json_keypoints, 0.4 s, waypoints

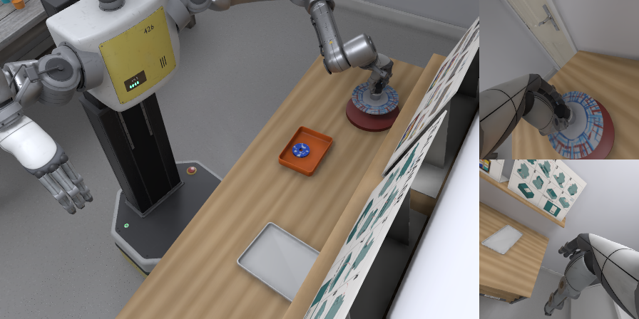R 443 -409 496, 0 0 -100, 100 0 0, 104, tips 9 -10 133, 25 112 135, 7 113 135, -11 113 131. L 576 541 123, 0 0 -100, -6 -100 0, 26, tips 15 -30 134, 25 -73 136, 7 -72 135, -11 -67 131. Base. Camera 1070 -522 1187, -46 41 -78, 73 68 -7
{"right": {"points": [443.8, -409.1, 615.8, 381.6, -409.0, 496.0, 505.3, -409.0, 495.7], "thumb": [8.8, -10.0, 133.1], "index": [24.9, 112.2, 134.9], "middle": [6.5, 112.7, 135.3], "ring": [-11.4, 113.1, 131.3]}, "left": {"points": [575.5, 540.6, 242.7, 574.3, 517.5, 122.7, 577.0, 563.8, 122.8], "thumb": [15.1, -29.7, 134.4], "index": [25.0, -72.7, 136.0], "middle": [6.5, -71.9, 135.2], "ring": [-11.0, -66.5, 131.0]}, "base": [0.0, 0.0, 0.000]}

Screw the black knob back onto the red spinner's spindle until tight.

{"right": {"points": [443.8, -409.2, 615.7, 381.7, -409.2, 495.9, 505.4, -409.2, 495.6]}, "left": {"points": [575.4, 540.2, 242.8, 569.8, 526.6, 122.8, 580.7, 554.2, 122.8], "thumb": [18.9, -66.7, 119.6], "index": [22.7, -48.4, 127.8], "middle": [6.5, -61.2, 131.5], "ring": [-11.0, -65.7, 131.0]}}
